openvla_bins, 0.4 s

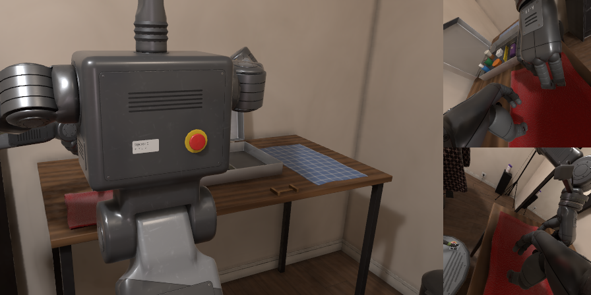R -257 138 1183, -3 95 30, -100 -1 -7, 39, tips 15 20 124, 24 74 126, 6 74 125, -10 40 66, -22 39 60. L -373 115 1246, -4 95 29, -69 19 -70, 39, tips 15 -20 125, 23 -74 126, 7 -74 126, -10 -40 66, -21 -39 60. Base. Camera 560, 4 -95 -30

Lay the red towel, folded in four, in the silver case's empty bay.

110 137 119 130 76 111 120 129 126 128 128 130 128 128 129 128 128 128 128 128 128 128 137 126 160 126 179 145 118 128 129 128 128 126 128 128 126 128 128 128 128 128 128 128 128 128 128
